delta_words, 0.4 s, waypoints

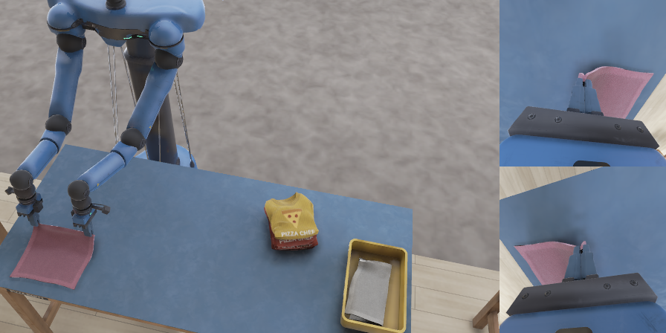R -828 1628 1066, -5 98 -17, 23 18 96, 4. L -606 1627 1020, -4 98 -18, -23 -18 -96, 4. Base. Camera 1691, 1 77 64, 100 -1 0

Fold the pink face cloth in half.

R up 40 tipaway 0 close 2 L up 40 tipaway 0 close 1 B500499500
